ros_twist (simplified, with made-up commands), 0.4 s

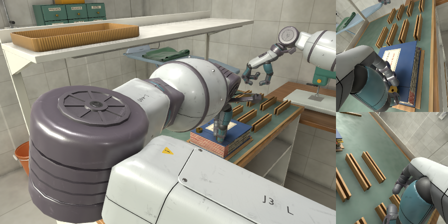R 928 -432 126, 1 0 -100, 75 66 0, 14, tips 24 34 133, 26 82 135, 9 54 93. L 735 -8 90, 1 1 -100, -72 69 0, 13, tips 23 -41 153, 34 -74 155, 8 -74 154. Base. Camera 236 527 519, 76 -49 -43, -55 -83 -2

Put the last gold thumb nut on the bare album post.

right_twist: {linear: {x: 0.000, y: 0.000, z: 0.000}, angular: {x: 0.00, y: 0.00, z: 0.00}}
right_gripper: {position: 0.014}
right_thumb: {thumb_x: 0.000, thumb_y: 0.000, thumb_z: 0.000}
right_index: {index_x: 0.000, index_y: 0.000, index_z: 0.000}
right_middle: {middle_x: 0.000, middle_y: 0.000, middle_z: 0.000}
left_twist: {linear: {x: 0.003, y: 0.002, z: 0.000}, angular: {x: 0.01, y: 0.01, z: -1.29}}
left_gripper: {position: 0.000}
left_thumb: {thumb_x: 0.000, thumb_y: 0.000, thumb_z: 0.000}
left_index: {index_x: 0.000, index_y: 0.000, index_z: 0.000}
left_middle: {middle_x: 0.000, middle_y: 0.000, middle_z: 0.000}
cmd_vel: {linear: {x: 0.000, y: 0.000}, angular: {z: 0.000}}
